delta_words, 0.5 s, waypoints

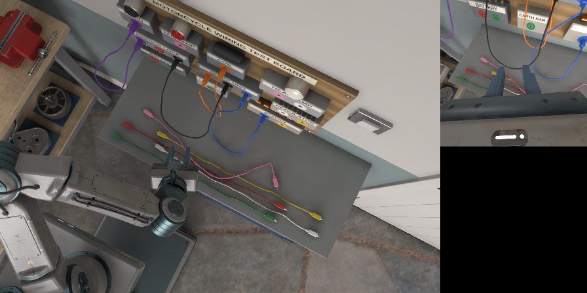R -102 1106 160, 6 66 75, 100 -2 -6, 29. Base. Camera 1335, 0 99 16, 100 0 0

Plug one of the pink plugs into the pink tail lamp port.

R left 122 down 138 away 86 tipnear 1 ccw 30 B500500500
